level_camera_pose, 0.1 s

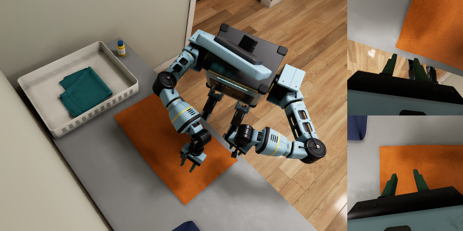R 143 1247 490, -22 94 -28, -81 -2 58, 42. L 402 1261 593, 7 99 8, -74 0 67, 42. Base. Camera 1367, 5 84 53, 100 -6 0
R536812372478594472419498558042 L601815398507599508426500567042 B500500500

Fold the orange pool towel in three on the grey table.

R536818363473590467420499560043 L600820398507600507429500570042
